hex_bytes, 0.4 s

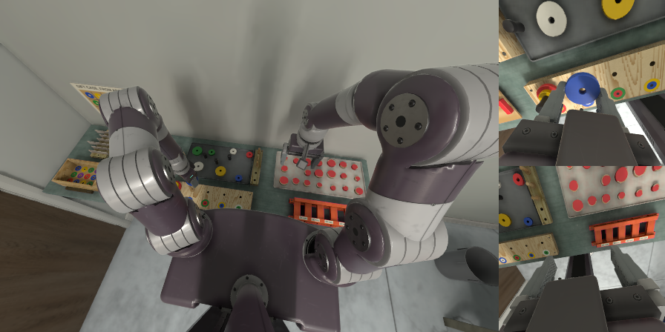R 169 556 317, 0 100 0, 99 0 -16, 94. L -269 772 341, 0 100 -1, 80 -1 -60, 54. Base. Camera 875, 0 88 48, 100 0 0

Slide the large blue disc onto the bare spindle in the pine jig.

8008008008008008000006AD819877800800800893800800800
